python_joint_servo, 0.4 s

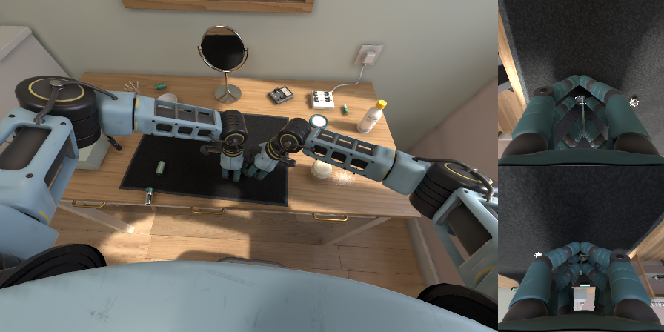R joints 56 27 -83 92 -106 56 60, 437 35 37, 0 49 -87, -100 0 0, 0, tips 19 -7 131, 19 6 130, -19 8 131, -19 -8 131. L joints 81 26 -112 95 -102 69 74, 432 93 20, 0 7 -100, 100 0 0, 0, tips 19 4 132, 19 -8 133, -19 -16 131, -19 16 131. Torso joints 685. Base. Head 6 60. Camera 120 7 618, 49 5 -87, 10 -100 0
right.servo_j([0.985, 0.468, -1.452, 1.602, -1.847, 0.977, 1.049])
right.gripper.move(0.000)
right.move_thumb(0.019, -0.007, 0.131)
right.move_index(0.019, 0.006, 0.130)
right.move_middle(-0.019, 0.008, 0.131)
right.move_ring(-0.019, -0.008, 0.131)
left.servo_j([1.421, 0.446, -1.961, 1.651, -1.780, 1.201, 1.283])
left.gripper.move(0.000)
left.move_thumb(0.019, 0.004, 0.132)
left.move_index(0.019, -0.008, 0.133)
left.move_middle(-0.019, -0.016, 0.131)
left.move_ring(-0.019, 0.016, 0.131)
torso.move(0.685)
base.move(0.000, 0.000, 0.000)
head.move(0.098, 1.051)

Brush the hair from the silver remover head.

right.servo_j([0.984, 0.481, -1.450, 1.608, -1.843, 0.976, 1.040])
right.move_thumb(0.019, -0.005, 0.130)
right.move_index(0.019, 0.003, 0.129)
right.move_middle(-0.019, 0.003, 0.129)
right.move_ring(-0.019, -0.003, 0.129)
left.servo_j([1.421, 0.444, -1.961, 1.650, -1.780, 1.201, 1.283])
left.move_thumb(0.019, -0.004, 0.129)
left.move_index(0.019, 0.003, 0.128)
left.move_middle(-0.019, -0.010, 0.129)
left.move_ring(-0.019, 0.009, 0.129)
